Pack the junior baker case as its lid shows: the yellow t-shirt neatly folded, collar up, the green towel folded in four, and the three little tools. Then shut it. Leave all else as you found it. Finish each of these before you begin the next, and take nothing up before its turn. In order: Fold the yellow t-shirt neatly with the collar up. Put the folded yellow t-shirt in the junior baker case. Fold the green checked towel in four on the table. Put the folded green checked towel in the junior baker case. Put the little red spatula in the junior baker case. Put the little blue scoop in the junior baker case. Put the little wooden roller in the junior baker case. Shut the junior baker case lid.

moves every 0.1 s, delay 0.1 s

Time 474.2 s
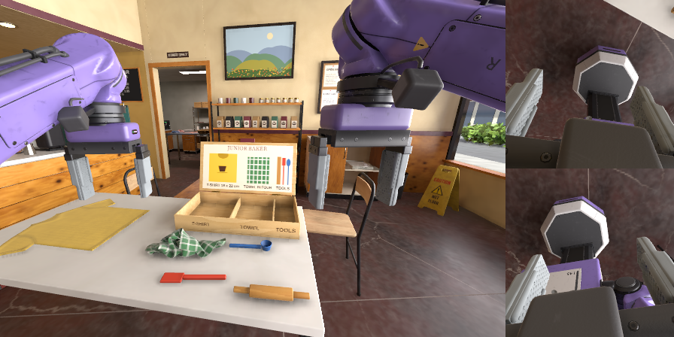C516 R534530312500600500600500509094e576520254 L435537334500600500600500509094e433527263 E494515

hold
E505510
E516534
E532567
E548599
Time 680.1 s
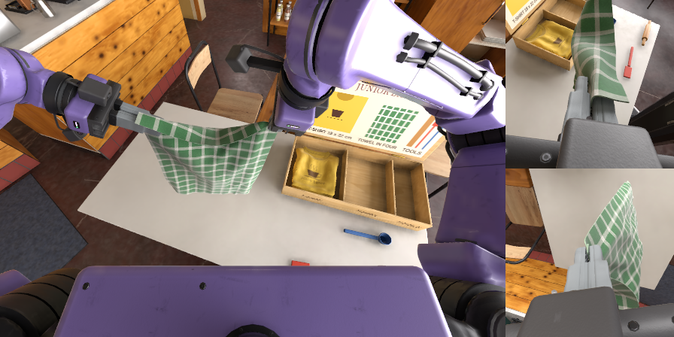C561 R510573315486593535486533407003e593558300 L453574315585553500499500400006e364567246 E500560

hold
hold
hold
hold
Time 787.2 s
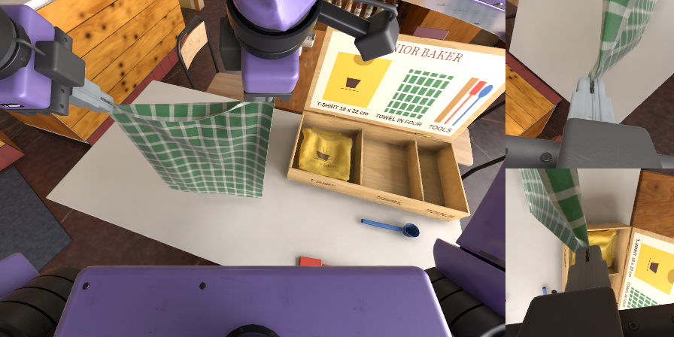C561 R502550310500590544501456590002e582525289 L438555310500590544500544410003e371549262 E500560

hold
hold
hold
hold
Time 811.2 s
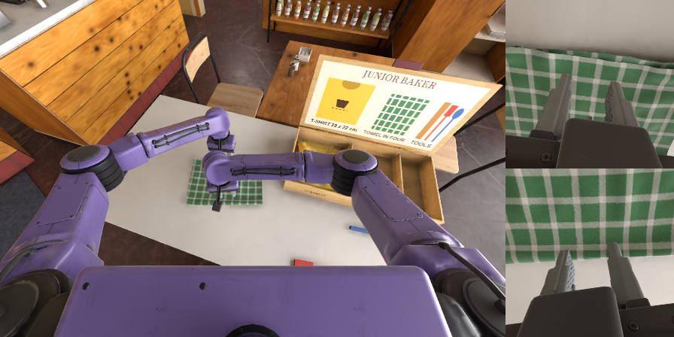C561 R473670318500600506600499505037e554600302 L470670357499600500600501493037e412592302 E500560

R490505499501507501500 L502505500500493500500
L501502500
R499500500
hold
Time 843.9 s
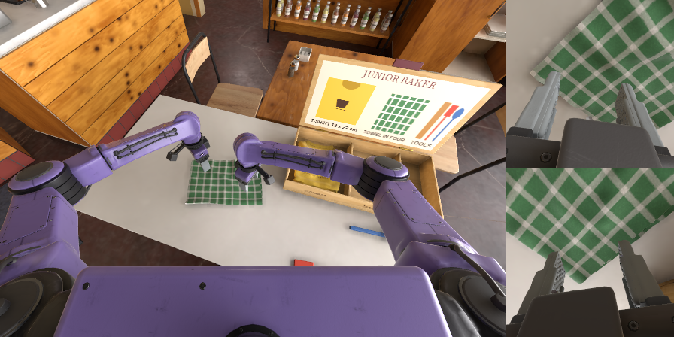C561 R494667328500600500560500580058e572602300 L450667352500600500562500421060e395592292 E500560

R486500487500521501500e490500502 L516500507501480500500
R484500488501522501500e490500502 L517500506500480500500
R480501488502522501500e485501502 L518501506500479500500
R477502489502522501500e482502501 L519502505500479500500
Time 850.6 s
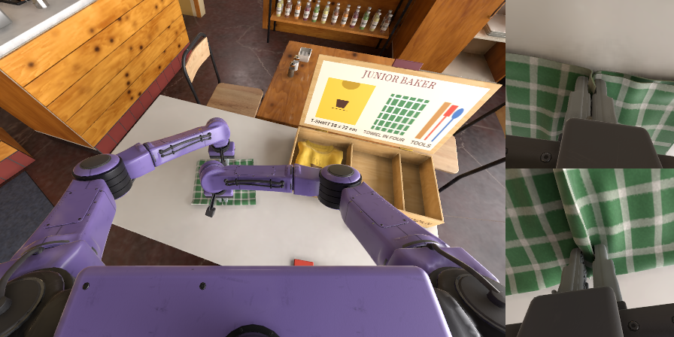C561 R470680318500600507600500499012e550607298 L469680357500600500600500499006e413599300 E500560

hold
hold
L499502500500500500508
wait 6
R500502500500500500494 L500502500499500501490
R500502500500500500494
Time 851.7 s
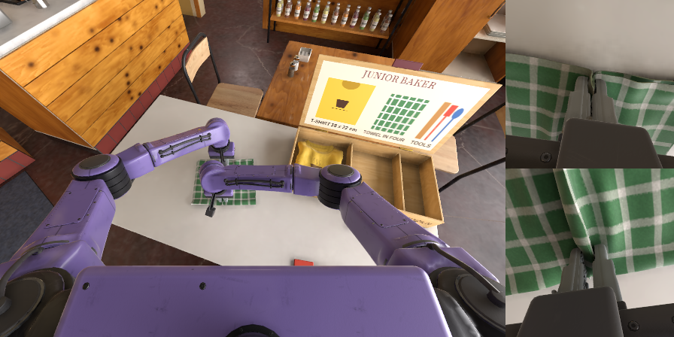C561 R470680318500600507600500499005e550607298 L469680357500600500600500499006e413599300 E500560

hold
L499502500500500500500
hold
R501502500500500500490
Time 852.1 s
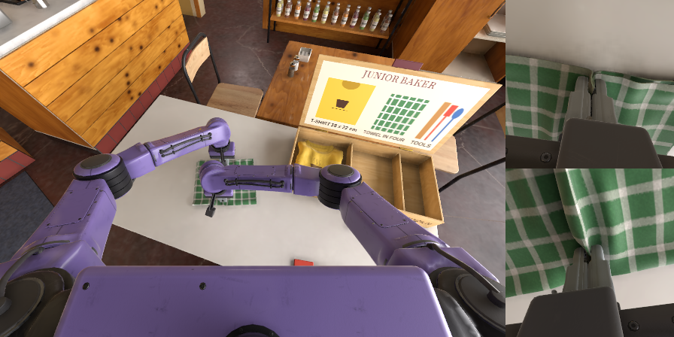C561 R470680318500600507600500499005e550607298 L469680357500600500600500499006e414598300 E500560

hold
hold
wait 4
R500499500 L500499500
R500495500 L500495500
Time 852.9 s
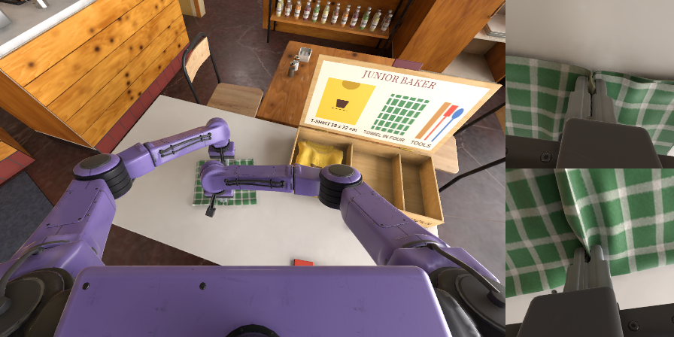C561 R470680318500600507600500499004e550607298 L469680357500600500600500499006e414598300 E500560

R500490500e502498501 L500490500
R500486500e503497502 L500486500
R500483500e503495503 L500483499
R500482500e502493505 L500481499
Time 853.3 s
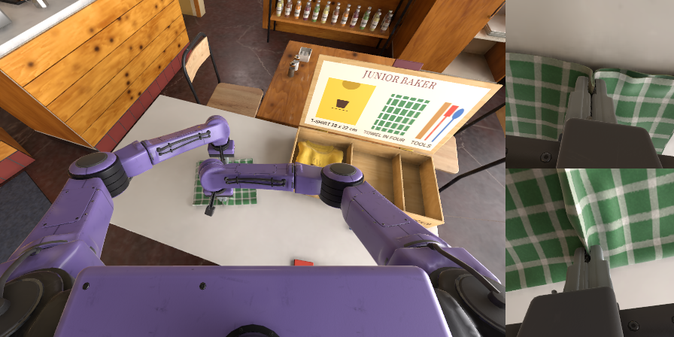C561 R470676318500600507600500499004e551606299 L469676357500600500600500499006e412596300 E500560

R500481500e502492505 L500481500
R500481500e502492505 L500481500
R500482500e502492504 L500482500
R500484500e501493504 L500483499
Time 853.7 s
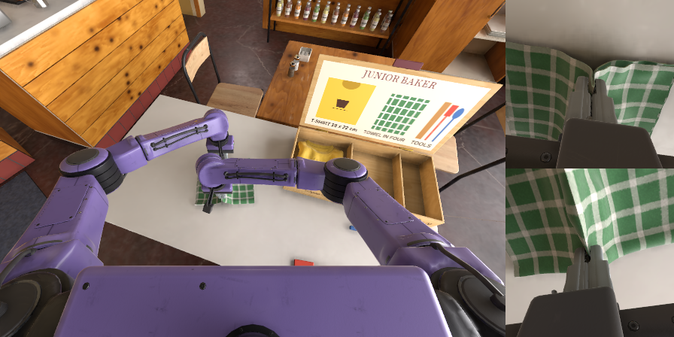C561 R470669318500600507600500499004e552603300 L469669357500600500600500499006e410593301 E500560

R500486500e501494503 L500486500
R500490500 L500489500
R500494499 L500494500
hold
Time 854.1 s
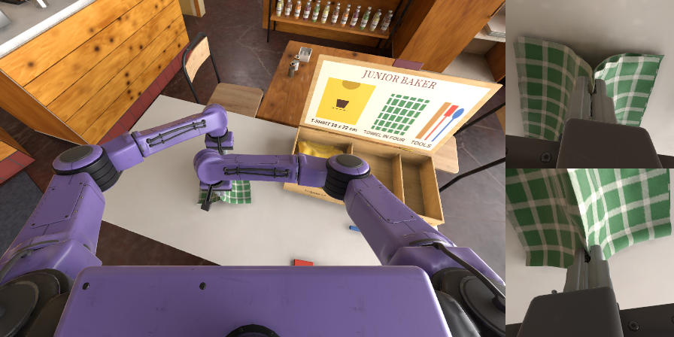C561 R470665318500600507600500499004e552602301 L469665357500600500600500499006e409591301 E500560

hold
hold
hold
hold
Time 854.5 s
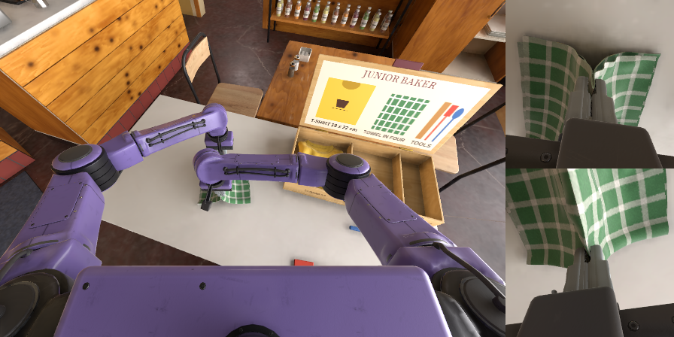C561 R470665318500600507600500499004e553601301 L469665357500600500600500499006e409591301 E500560

hold
hold
hold
hold
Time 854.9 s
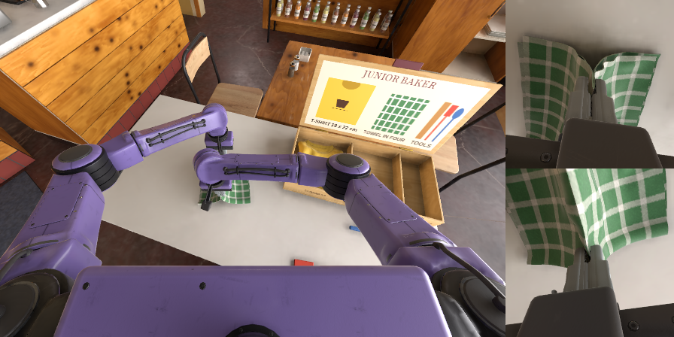C561 R470665318500600507600500499004e553601301 L469665357500600500600500499006e409591301 E500560

hold
hold
hold
hold
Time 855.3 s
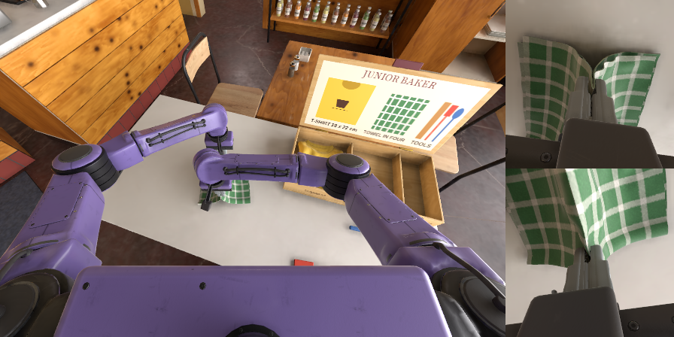C561 R470665318500600507600500499004e553601301 L469665357500600500600500499006e409591301 E500560

hold
hold
hold
hold
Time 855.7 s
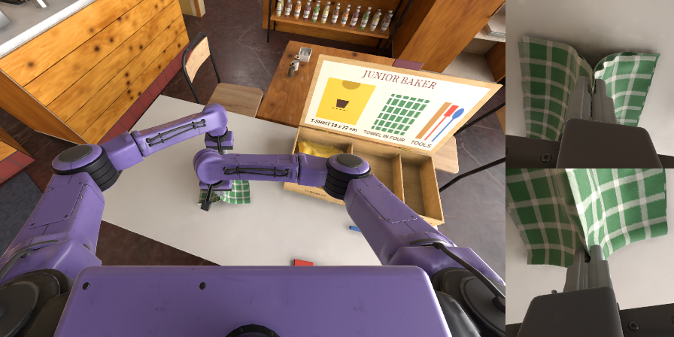C561 R470665318500600507600500499004e553601301 L469665357500600500600500499006e409591301 E500560

hold
hold
hold
hold
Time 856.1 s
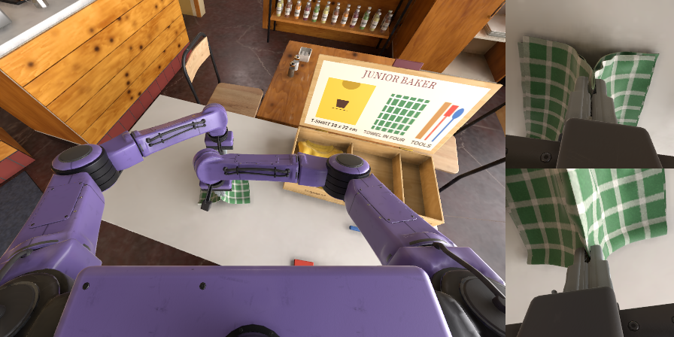C561 R470665318500600507600500499004e553601301 L469665357500600500600500499006e409591301 E500560

hold
hold
hold
hold
hold
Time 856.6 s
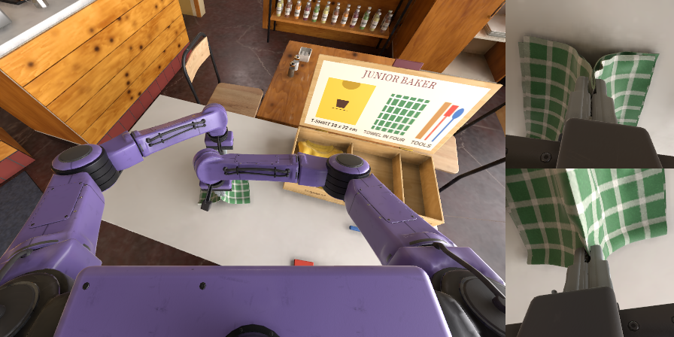C561 R470665318500600507600500499004e553601301 L469665357499600500600501499006e409591301 E500560

hold
hold
hold
hold
hold
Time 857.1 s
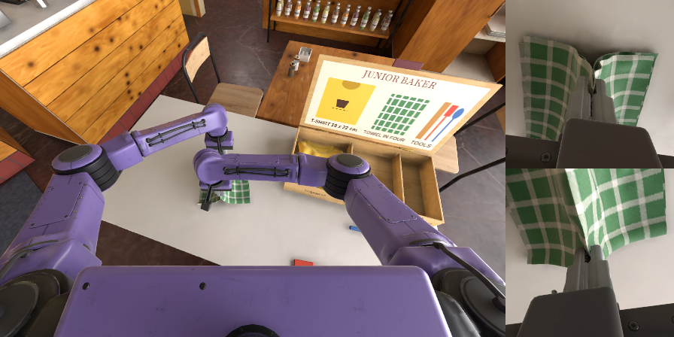C561 R470665318500600507600500499004e553601301 L469665357500600500600500499006e409591301 E500560

hold
hold
hold
hold
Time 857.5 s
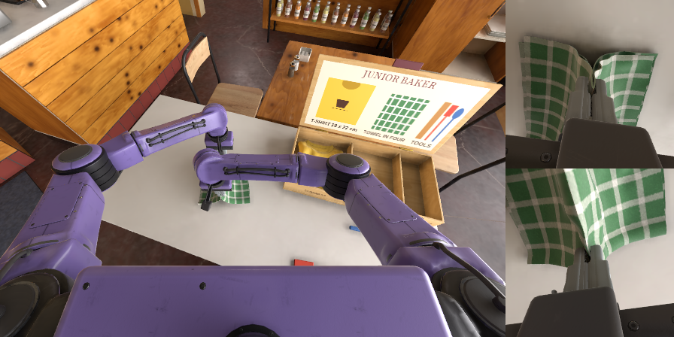C561 R470665318500600507600500499004e552601301 L469665357500600500600500499006e409591301 E500560

hold
hold
hold
hold
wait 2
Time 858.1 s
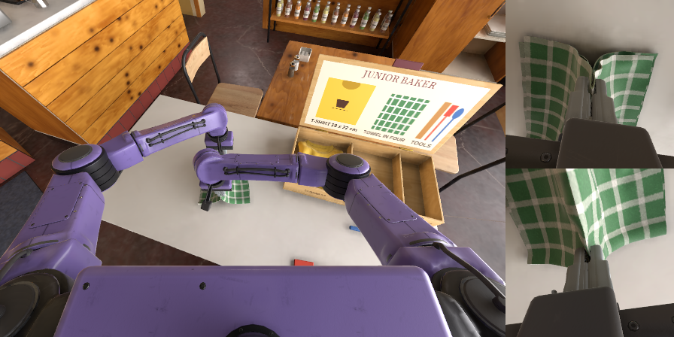C561 R470665318500600507600500499004e553601301 L469665357500600500600500499006e409591301 E500560

hold
hold
hold
hold
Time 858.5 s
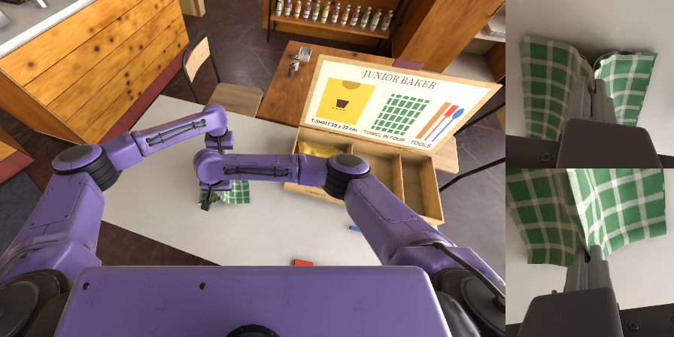C561 R470665318500600507600500499004e553601301 L469665357500600500600500499006e409591301 E500560

hold
hold
hold
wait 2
R500495500 L501495500
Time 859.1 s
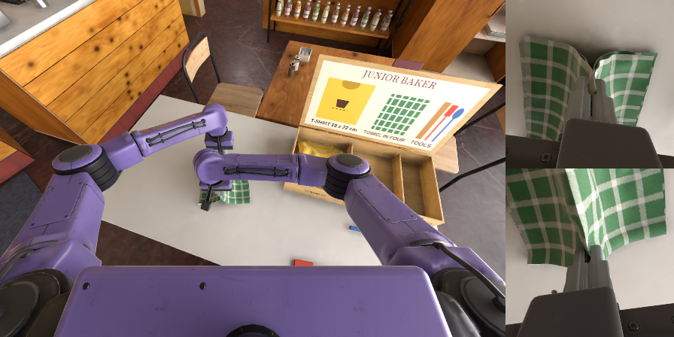C561 R470665318500600507600500499004e553601301 L469665357500600500600500499006e409591301 E500560

R500491500 L501490500
R500484500 L500484500
R500480500 L500480500e497493501
R500476500e501490505 L500477500e496493500
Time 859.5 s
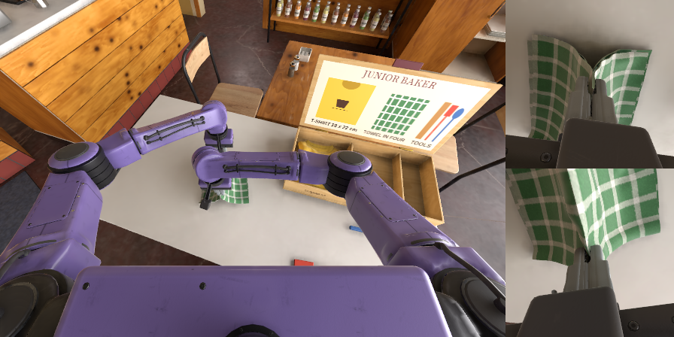C561 R470661318500600507600500499004e553600302 L469661357500600500600500499006e409590301 E500560

R500474500e501489505 L501474500e497491501
R500474500e501488505 L501473500e497488502
R500473500e500486505 L501473500e497487502
R500473500e500485505 L500473500e497487502
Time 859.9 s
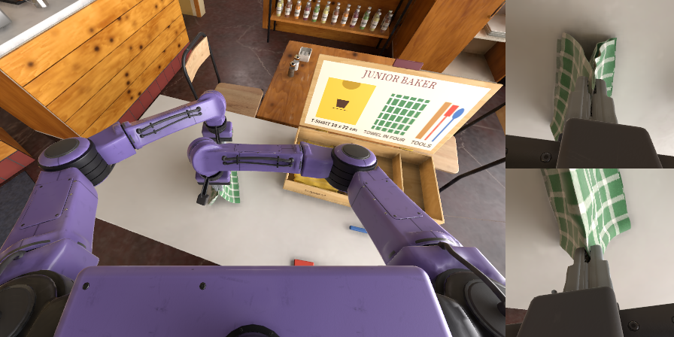C561 R470651318500600507600500499004e553594304 L469650357500600500600500499006e407585302 E500560

R500473500e500484505 L500473500e498487502
R500473500e500484505 L500472500e498487502
R500473500e500484504 L501473500e499487503
R500473500e500484504 L501473500e499487502
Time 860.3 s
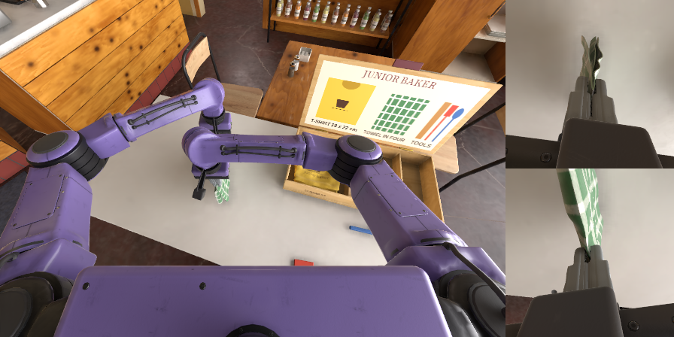C561 R470641318500600507600500499004e554589306 L470641357500600500600500499006e406580302 E500560

R500473500e499484504 L501473500e499487501
R500473500e499483504 L500473500e500487501
R500473500e499483503 L500473500e500488502
R500474500e499483503 L500474500
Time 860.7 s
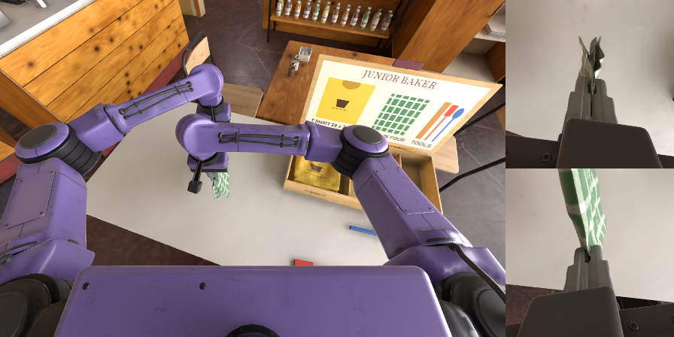C561 R470631318500600507600500499004e553583308 L470631357500600500600500499006e405576303 E500560

R500476500e499486502 L501476500
R500480500 L501480500
R500485500 L500485500
R500492500 L500492500
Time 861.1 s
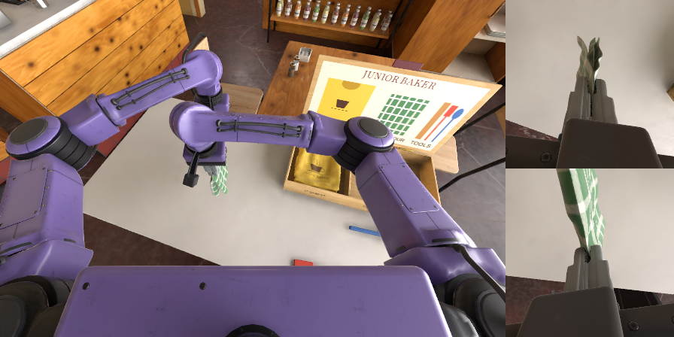C561 R470624318500600507600500499004e553579308 L470624357500600500600500499006e406572303 E500560

hold
R500499500 L500499500
hold
hold
hold
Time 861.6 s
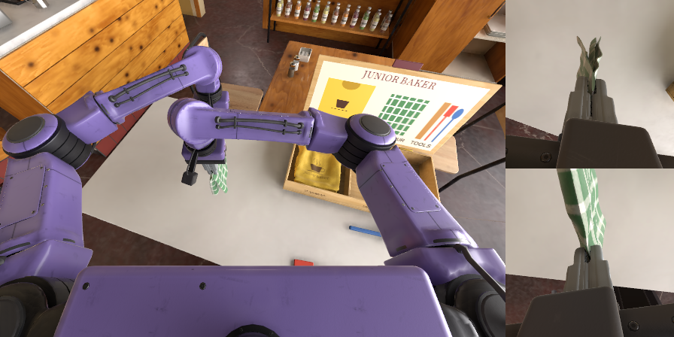C561 R470623318500600507600500499004e553578308 L470623357500600500600500499006e406572303 E500560

hold
hold
hold
hold
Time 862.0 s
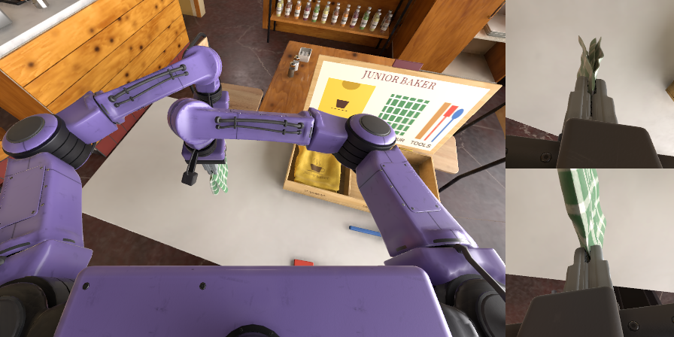C561 R470623318500600507600500499004e553578308 L470623357500600500600500499006e406572303 E500560

hold
hold
hold
hold
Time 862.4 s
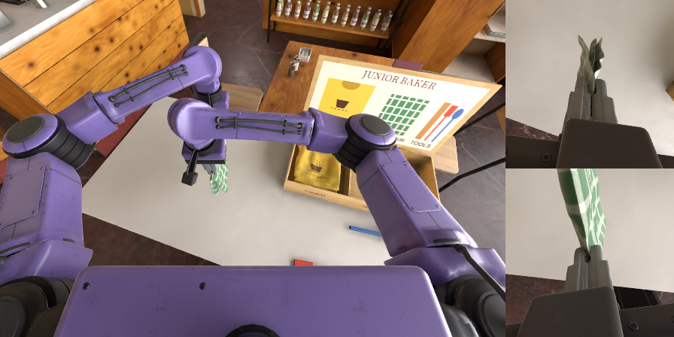C561 R470623318500600507600500499004e553578308 L470623357500600500600500499006e406572303 E500560

hold
hold
hold
hold
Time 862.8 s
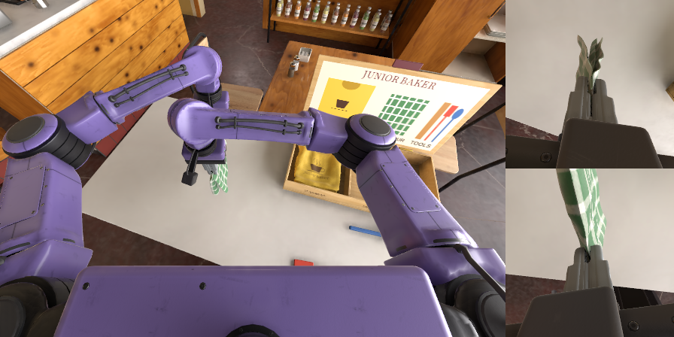C561 R470623318500600507600500499004e553578308 L470623357500600500600500499006e405572303 E500560

hold
hold
hold
hold
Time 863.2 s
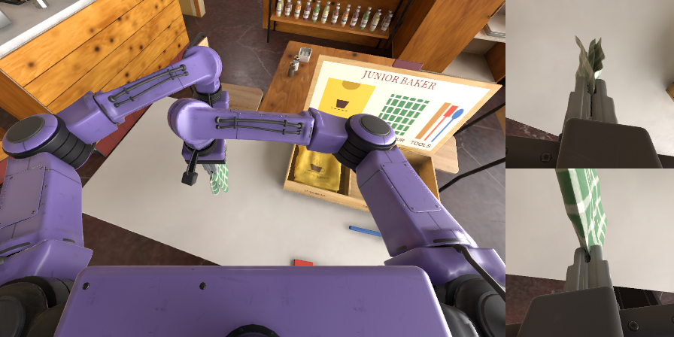C561 R470623318500600507600500499004e553578308 L470623357500600500600500499006e406572303 E500560

hold
hold
hold
hold
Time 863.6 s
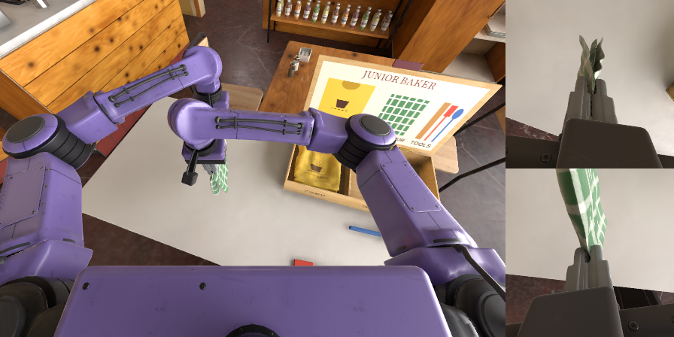C561 R470623318500600507600500499004e553578308 L470623357500600500600500499006e406572303 E500560

hold
hold
hold
hold
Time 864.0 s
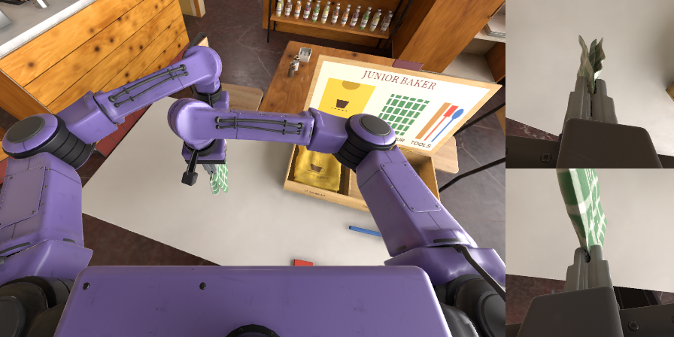C561 R470623318500600507600500499004e553578308 L470623357500600500600500499006e406572303 E500560

hold
hold
hold
hold
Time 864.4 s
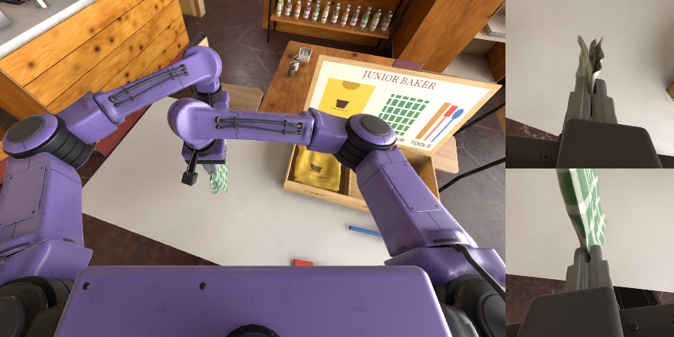C561 R470623318500600507600500499004e553578308 L470623357500600500600500499006e405572303 E500560

hold
hold
hold
hold
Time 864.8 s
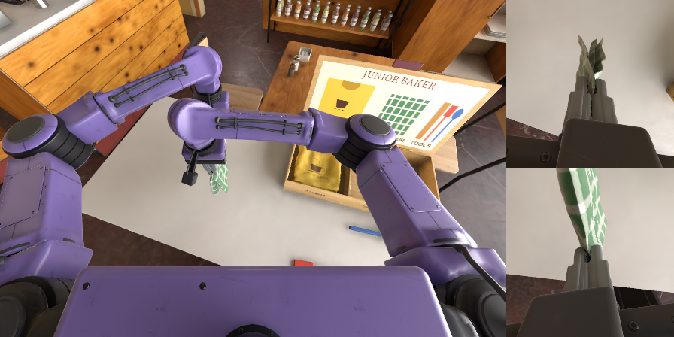C561 R470623318500600507600500499004e553578308 L470623357500600500600500499006e406572303 E500560

hold
hold
hold
hold
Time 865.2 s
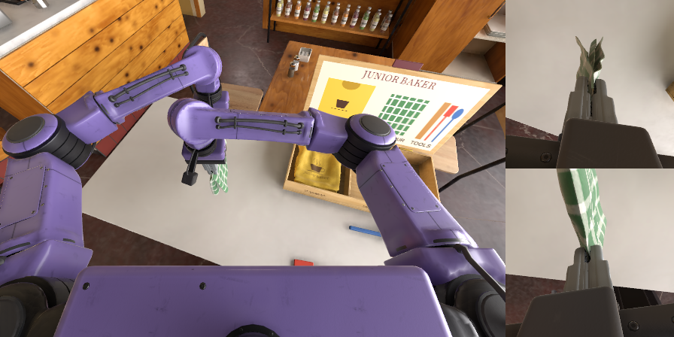C561 R470623318500600507600500499004e553578308 L470623357500600500600500499006e406572303 E500560

hold
hold
hold
hold
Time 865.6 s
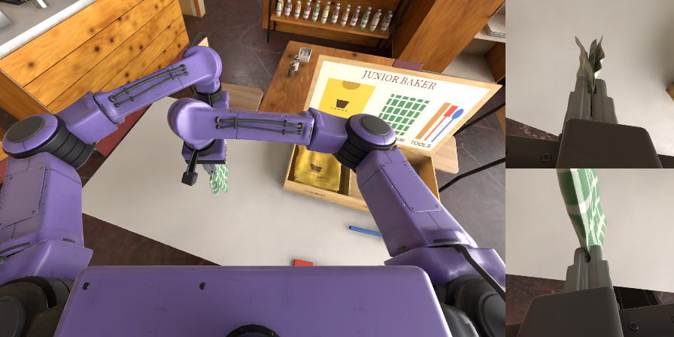C561 R470623318500600507600500499004e553578308 L470623357500600500600500499006e406572303 E500560

hold
hold
hold
hold
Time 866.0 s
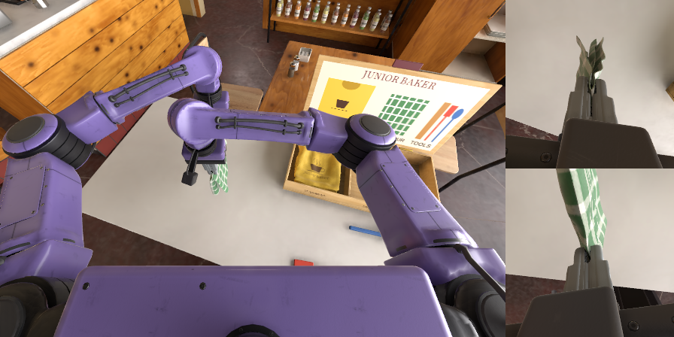C561 R470623318500600507600500499004e553578308 L470623357500600500600500499006e406572303 E500560

hold
hold
B499500499
B494500492
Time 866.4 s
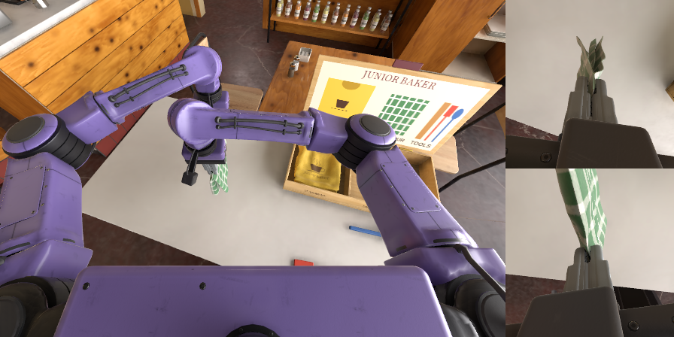C561 R470623318500600507600500499004e553578308 L470623357500600500600500499006e406572303 E500560

B485500480
R501499498 L501499498 B475501467
L503497497 B467501456
R503498496 B460502447
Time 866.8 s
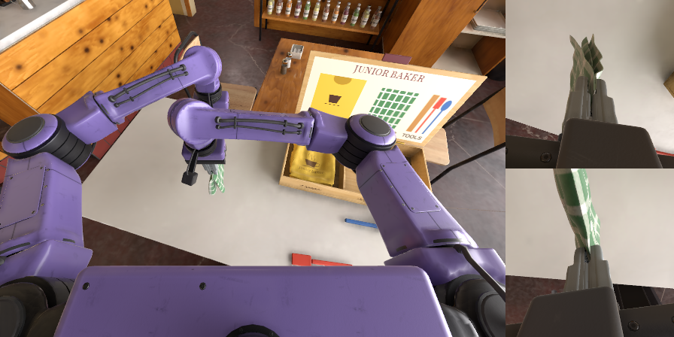C561 R470623318500600506600500499004e555578304 L470623356500600500600500499006e408572302 E500560

B454503438
L501500499 B448503431
R501499499500501500500 B444504428
B441504423
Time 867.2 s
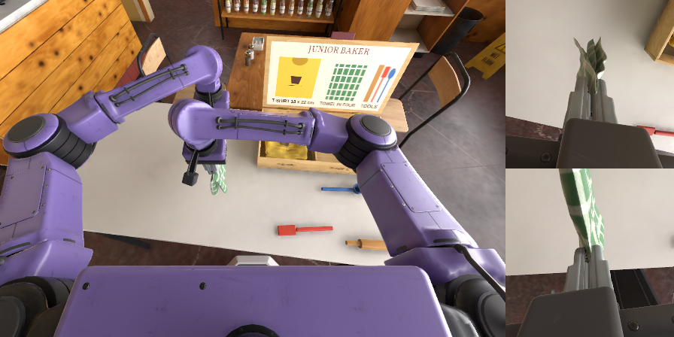C561 R470623318500600507600500499004e556578303 L470623357500600500600500499006e408572302 E500560

B440504421
L500499499 B440504422
L500500500500501500500 B441504422
B444504426
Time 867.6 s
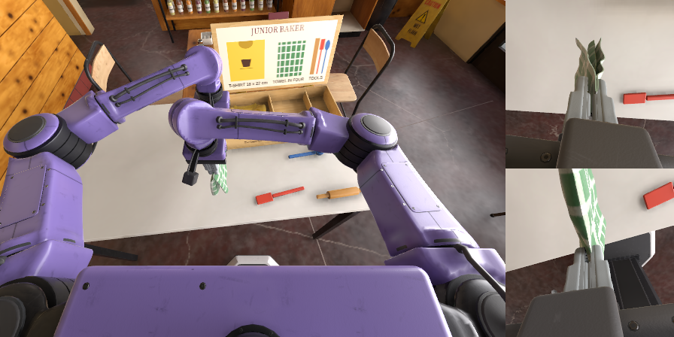C561 R470623318500600507600500499004e556578304 L470623357500600500600500499006e408572303 E500560

L499500500 B448504432
B453503440
B460502450
L498501501 B468502459
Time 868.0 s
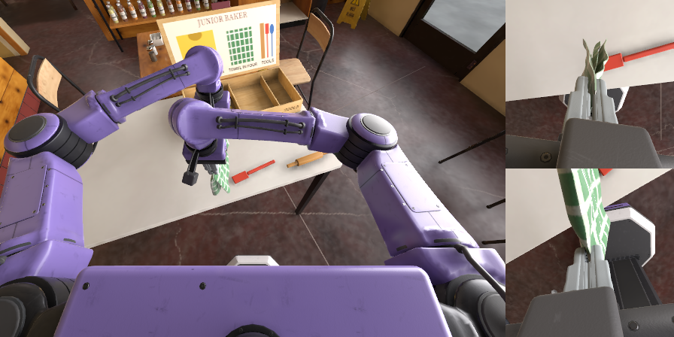C561 R470623318499600507600501499004e555578306 L470623357499600500600501499006e407572303 E500560

R498501502500500499500 L498501502 B476501469
B485501481
L498501502
R498501502
